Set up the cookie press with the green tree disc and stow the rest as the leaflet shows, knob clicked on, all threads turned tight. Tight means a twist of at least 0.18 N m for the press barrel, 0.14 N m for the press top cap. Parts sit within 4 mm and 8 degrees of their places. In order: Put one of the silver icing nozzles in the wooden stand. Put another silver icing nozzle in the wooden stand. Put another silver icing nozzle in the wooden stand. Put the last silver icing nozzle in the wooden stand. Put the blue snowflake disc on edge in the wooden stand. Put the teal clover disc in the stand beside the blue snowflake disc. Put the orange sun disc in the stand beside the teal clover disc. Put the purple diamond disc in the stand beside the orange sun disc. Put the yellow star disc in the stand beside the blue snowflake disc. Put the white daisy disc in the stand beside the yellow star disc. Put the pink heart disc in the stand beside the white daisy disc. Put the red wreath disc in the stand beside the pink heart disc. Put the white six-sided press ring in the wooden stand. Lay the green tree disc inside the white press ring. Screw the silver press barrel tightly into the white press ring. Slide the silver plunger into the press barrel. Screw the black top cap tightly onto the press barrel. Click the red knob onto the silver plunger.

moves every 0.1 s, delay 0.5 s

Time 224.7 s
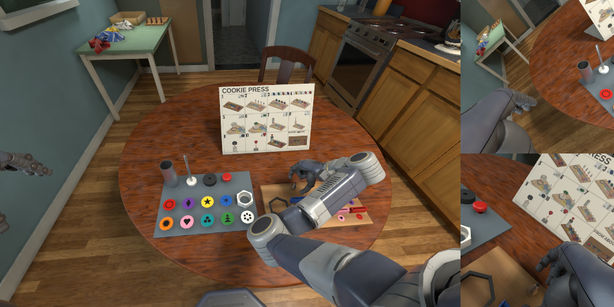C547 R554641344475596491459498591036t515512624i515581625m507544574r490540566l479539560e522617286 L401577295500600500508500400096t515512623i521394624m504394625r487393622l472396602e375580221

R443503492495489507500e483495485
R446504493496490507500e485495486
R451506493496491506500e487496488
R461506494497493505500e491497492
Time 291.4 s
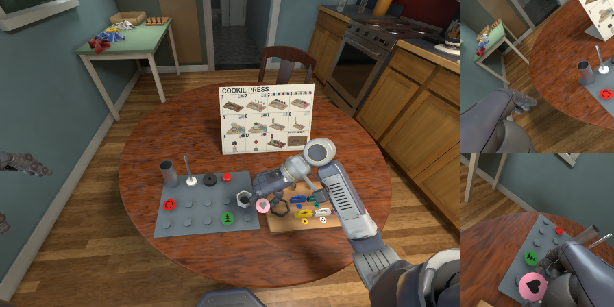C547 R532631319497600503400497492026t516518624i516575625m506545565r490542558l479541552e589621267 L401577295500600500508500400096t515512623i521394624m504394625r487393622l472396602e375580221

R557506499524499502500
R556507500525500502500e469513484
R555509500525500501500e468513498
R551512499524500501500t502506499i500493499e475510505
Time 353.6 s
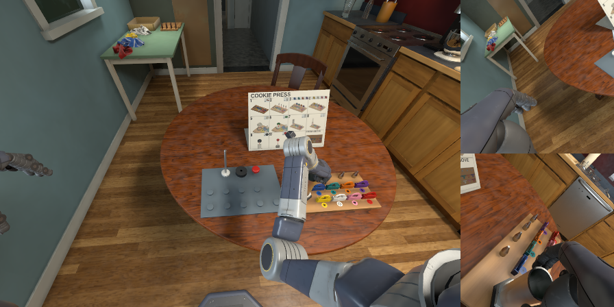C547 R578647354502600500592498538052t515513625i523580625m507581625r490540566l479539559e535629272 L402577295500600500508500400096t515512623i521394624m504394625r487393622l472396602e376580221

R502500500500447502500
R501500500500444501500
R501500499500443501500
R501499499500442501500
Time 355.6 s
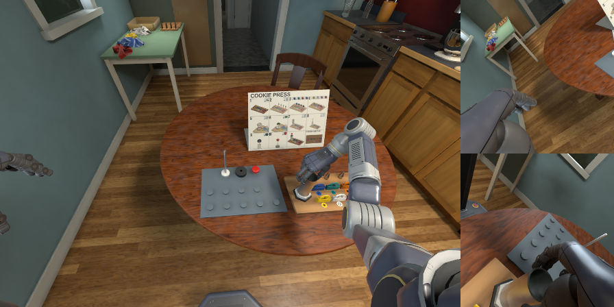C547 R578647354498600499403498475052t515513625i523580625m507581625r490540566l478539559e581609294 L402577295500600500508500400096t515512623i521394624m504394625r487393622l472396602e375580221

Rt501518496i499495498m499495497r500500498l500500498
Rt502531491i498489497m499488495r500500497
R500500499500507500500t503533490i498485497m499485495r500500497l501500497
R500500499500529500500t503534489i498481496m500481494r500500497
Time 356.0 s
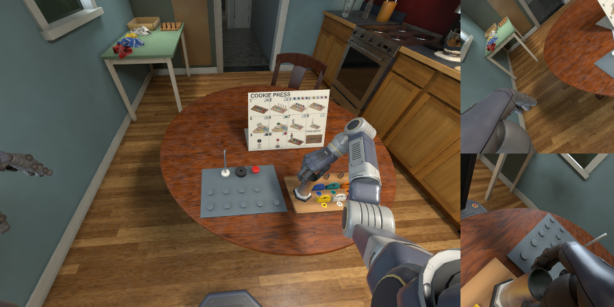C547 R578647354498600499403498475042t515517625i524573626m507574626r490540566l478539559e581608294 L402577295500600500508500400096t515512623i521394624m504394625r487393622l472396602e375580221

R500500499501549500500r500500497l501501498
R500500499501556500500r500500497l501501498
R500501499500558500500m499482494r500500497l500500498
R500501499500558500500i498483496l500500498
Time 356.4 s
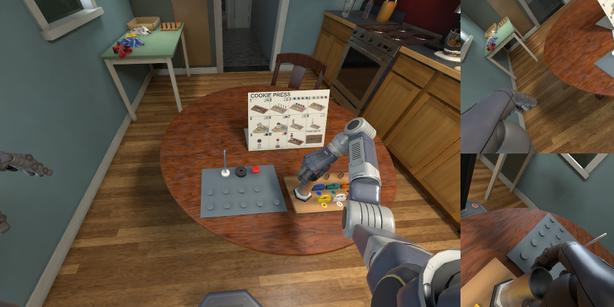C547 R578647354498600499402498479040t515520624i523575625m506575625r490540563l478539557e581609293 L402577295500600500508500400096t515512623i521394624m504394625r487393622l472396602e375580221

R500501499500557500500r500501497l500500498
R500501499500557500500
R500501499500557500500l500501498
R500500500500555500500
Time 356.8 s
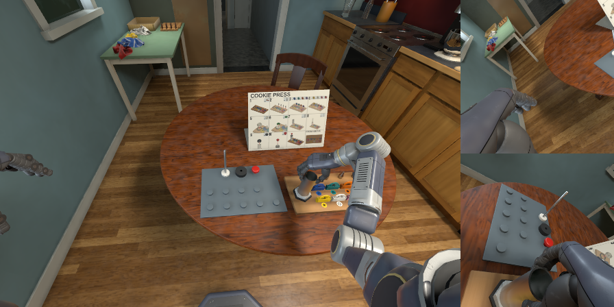C547 R578647354499600501417498555040t515519624i524574625m507575625r490540560l479540554e572624279 L401577295500600500508500400096t515512623i521394624m504394625r487393622l472396602e375580221

R500500500500553500500r500501499
R500500500500552499500
R500500499500552499500
R500501499500554499500r499502499l500501500
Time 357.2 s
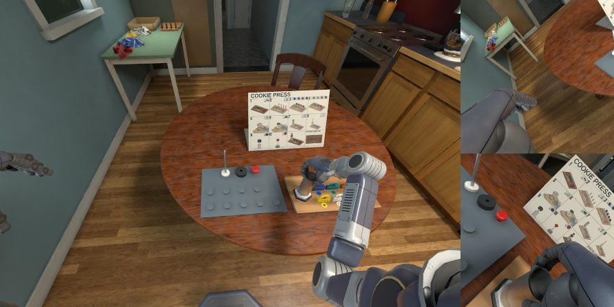C547 R578647354499600501489499599040t515519624i523574625m506575625r490541557l479541552e560632265 L402577295500600500508500400096t515512623i521394624m504394625r487393622l472396602e375580222

R500501500499557500500
R501500500499558500500
R501500500499557500500e493480547
R500500499499548500500
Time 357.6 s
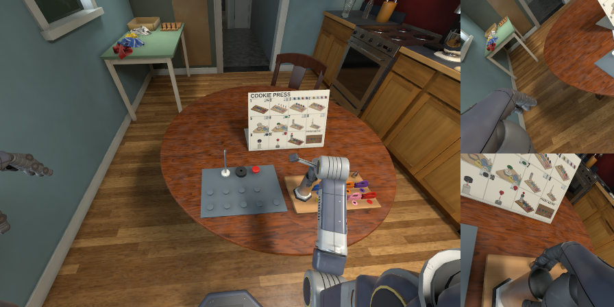C547 R578647354501600502563498578040t515519624i523574625m506575625r490542556l478541551e555633263 L402577295500600500508500400096t515512623i521394624m504394625r487393622l472396602e375580222

R500500499499538500500
R501499499500532500500e486481528
R502499499500531500500e473479526
R501499499500533500500e465471529
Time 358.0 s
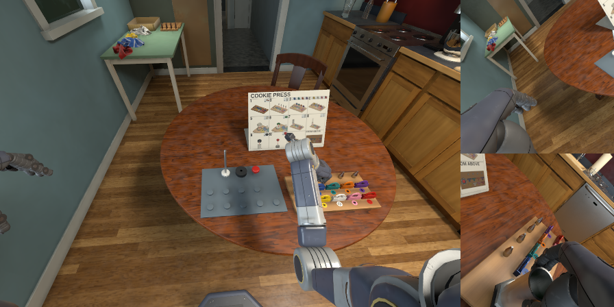C547 R578647354502600501600498503040t515519624i523574625m506575625r490543556l478542551e552627280 L402577295500600500508500400096t515512623i521394624m504394625r487393622l472396602e376580221

R500500499500535500500e468463532
R500500498500534500500e478461532
R500500498500522500500
R500500499500508500500
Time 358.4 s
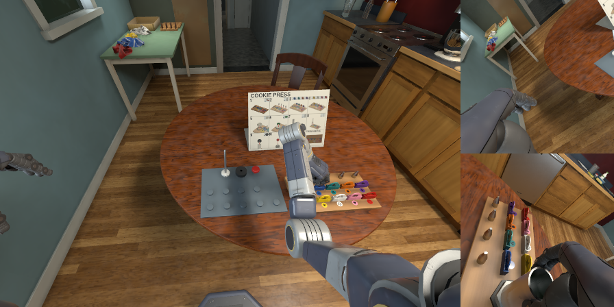C547 R578647354502600500588498452040t515519624i523574625m506575625r490543556l478542551e544618292 L402577295500600500508500400096t515512623i521394624m504394625r487393622l472396602e375580221

R501500499500502501500
hold
Rt502528492i499486497m500486496
Rt501511498i500495499m500494499
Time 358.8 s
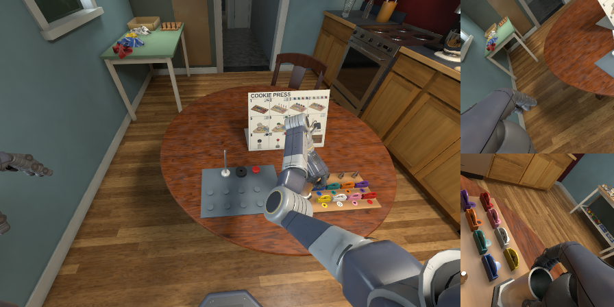C547 R578647354502600499558498419040t515519624i523574625m506575625r490543556l478542551e535605304 L402577295500600500508500400096t515512623i521394624m504394625r487393622l472396602e376580221

Rt500499500i500501500m500501500
Rt500498500i499502500m500502500
Rt500497500i499503500m500503500
Rt500497500i500504500m500504500
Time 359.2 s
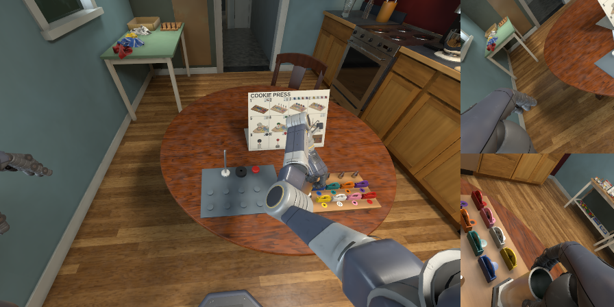C547 R578648354501600499556498417041t515519624i524574625m506575625r490543556l478542551e535604304 L402577295500600500508500400096t515512623i521394624m504394625r487393622l472396602e376580221

Rt500495500i500506500m500505500r500499502l500500502
Rt500497500i500503500m500502500r500498506l501498505
R501499499500497500500r500499504l501497506e495499500
R501499499500479500500i500499500r501497504l500499503e484510487
R501499499500459500500t500501500r500498504l500500502
R501499498500449500500l500500502
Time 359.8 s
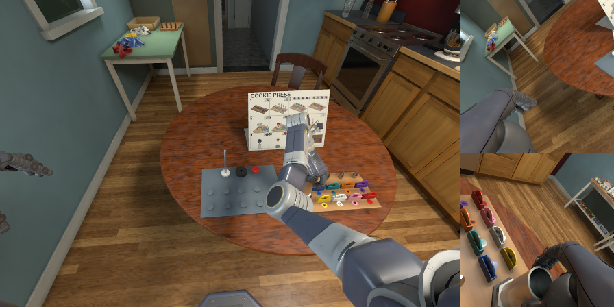C547 R578648354501600499557498418049t515515625i523579625m506579625r490543556l478542551e535604304 L402577295500600500508500400096t515512623i521394624m504394625r487393622l472396602e376580221

R501499498500446500500r500500502e495537454
R501500498500446499500r500500502
R501500499500446499500r500501502l501500501
R501500500500446500500
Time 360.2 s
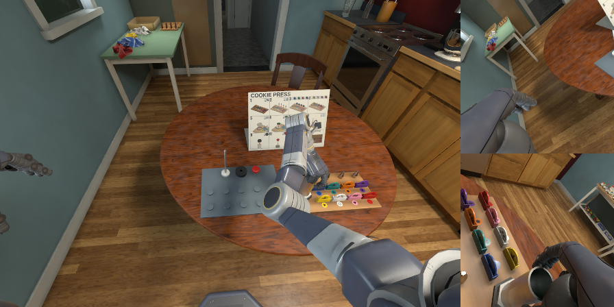C547 R578647354501600499573499432053t515512624i523581625m506581625r490540562l478540556e530610298 L402577295500600500508500400096t515512623i521394624m504394625r487393622l472396602e375580221

R501500499500446500500l501499501
R501500499500446500500
R501500499500447501500
R501500499500448501500
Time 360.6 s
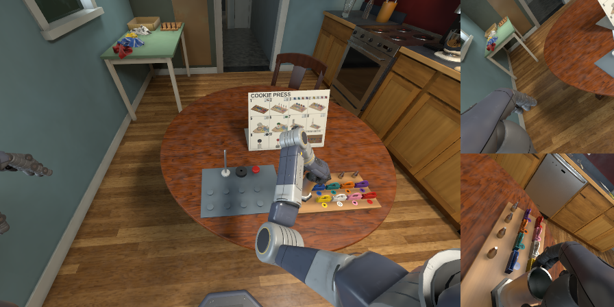C547 R578647354502600500600498506052t515513625i523580625m506581625r490539565l478540558e532625278 L402577295500600500508500400096t515512623i521394624m504394625r487393622l472396602e376580221

R501500499500448501500
R501500499500448501500
R502500500500447501500
R502500500500446501500
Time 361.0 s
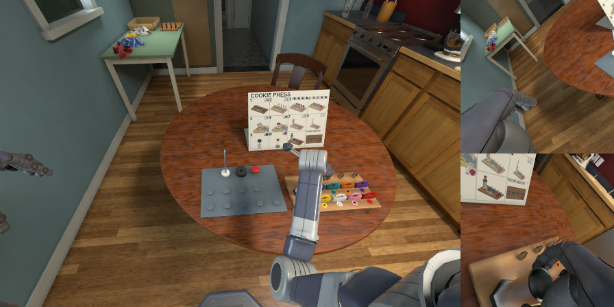C547 R578647354502600501563498577052t515513625i523580625m506581625r490540566l479539560e540632266 L402577295500600500508500400096t515512623i521394624m504394625r487393622l472396602e375580222

R501500499500446502500
R501499499500446501500
R502499499500446501500
R502499499500457501500
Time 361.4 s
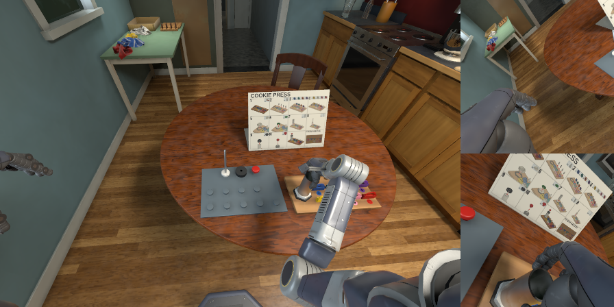C547 R577647354501600501490499599052t515513625i523580625m506581625r490540566l479539560e546630273 L402577295500600500508500400096t515512623i521394624m504394625r487393622l472396602e375580222

R501499498500470501500
R500499498500476500500
R500498500500478500500e519489508
R501499500500480500500e528491502
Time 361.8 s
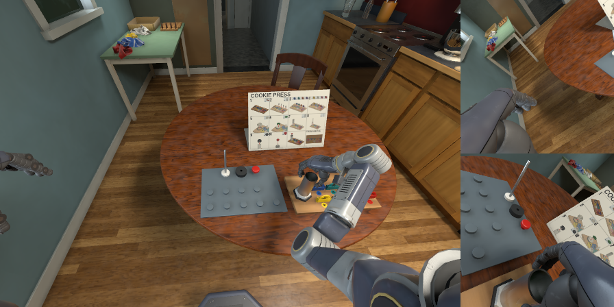C547 R577647354499600501420499560052t515513625i523580625m506581625r490540566l479539560e558622288 L402577295500600500508500400096t515512623i521394624m504394625r487393622l472396602e375580221

R502500498500487500500
R501500498
Re503499499
hold
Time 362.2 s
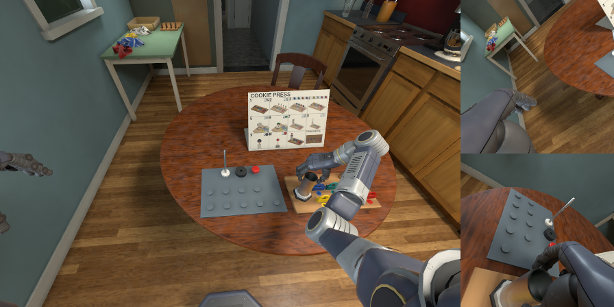C547 R577647354498600501402498517052t515513625i523580625m506581625r490540566l479539560e566616294 L402577295500600500508500400096t515512623i521394624m504394625r487393622l472396602e375580221

hold
Rt500503500i500497500m500496500
Rt500512500i500488500m500488500
Rt500512500i500488500m500488500
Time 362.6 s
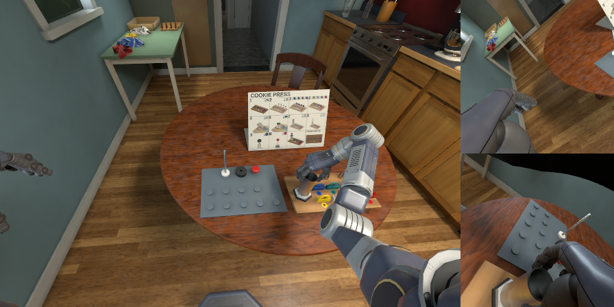C547 R577647354498600500400498502052t515513625i523580625m506581625r490540566l479539560e571614293 L401577295500600500508500400096t515512623i521394624m504394625r487393622l472396602e375580221

Rt500501500i500500499m500500499
Rt501514497i499497499m500497498r500500498l500500499
Rt502527493i499490498m499491496r500500497l500500497
R500500499500502500500t503533490i499484497m499485495r500500497
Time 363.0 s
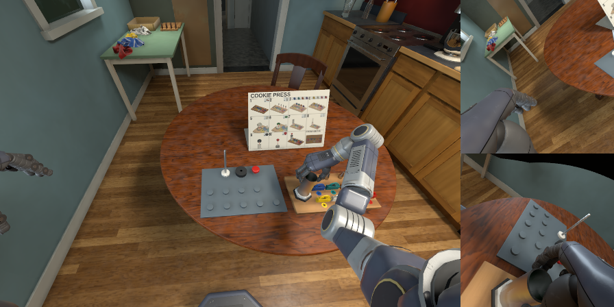C547 R578647354498600500400498502048t515515625i523578625m506578626r490540566l479539560e571615293 L402577295500600500508500400096t515512623i521394624m504394625r487393622l472396602e375580221

R500500499500519500500i498483496r500500497l501500497
R500500499500540500500t503533489i498480495m500481494r500500497
R500500499500550500500r500500497l501501498
R500501499500551500500r500500497l500501498
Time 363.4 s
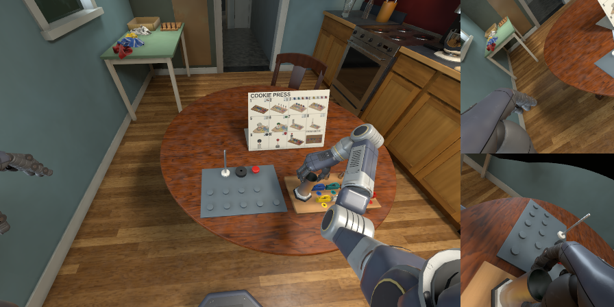C547 R578647354498600500400498502042t515519625i524576625m506575625r490540565l479539559e571615293 L402577295500600500508500400096t515512623i521394624m504394625r487393622l472396602e375580221

R500501499500551500500
R500501499500552500500t504534489i497482496r500501497l500500498
R500501499500552500500
R500501499500551500500l500501498
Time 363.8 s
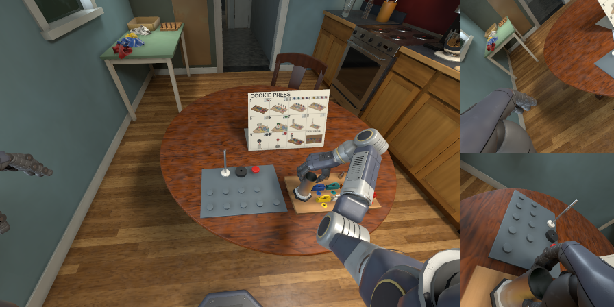C547 R578647354498600501409498541040t515520624i524575625m506574625r490540561l479539555e564623285 L402577295500600500508500400096t515512623i521394624m504394625r487393622l472396602e375580221

R500501499500551500500
R500501499500551499500m500483495r500501499
R500500499500551499500
R500500500500550499500
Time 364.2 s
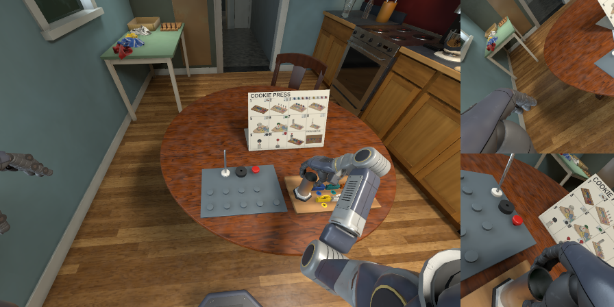C547 R578648354499600501464499593040t514519624i524574625m506574625r490541558l479540553e554631270 L402577295500600500508500400096t515512623i521394624m504394625r487393622l472396602e375580222

R500500500500542499500t505534489r499501499l500501499
R500500500499532500500
R500500500499523500500
R500500500499516500500
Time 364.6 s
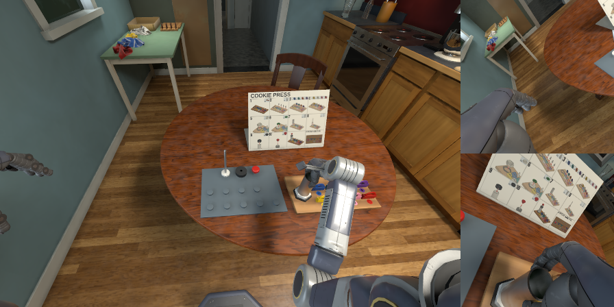C547 R578648354500600502539498592040t515519624i524574625m506574625r490541557l478541551e548633263 L402577295500600500508500400096t515512623i521394624m504394625r487393622l472396602e375580222

R500500499500509500500
hold
hold
hold
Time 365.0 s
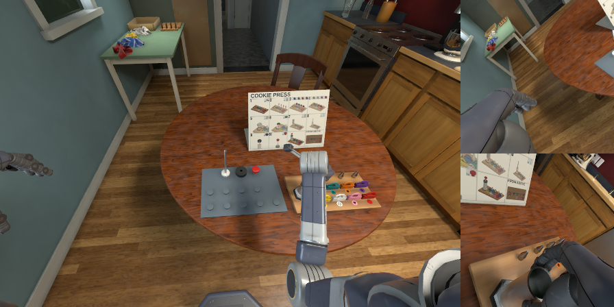C547 R578648354501600502583498556040t515519624i524574625m507574625r490542556l478542551e546631269 L402577295500600500508500400096t515512623i521394624m504394625r487393622l472396602e376580221

R501500499499504500500
R501500500499508500500
R500500500500510501500
R500500499500510501500
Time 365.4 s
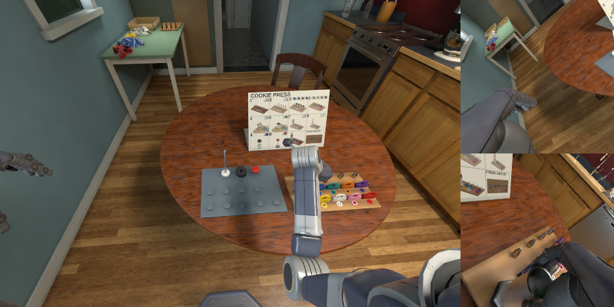C547 R578648354502600501589498546040t516519624i524574625m507574625r490542556l478542551e545631270 L402577295500600500508500400096t515512623i521394624m504394625r487393622l472396602e375580221

R501500499500510500500
R501500499500510500500
R500500500500509500500
R500500500500509500500
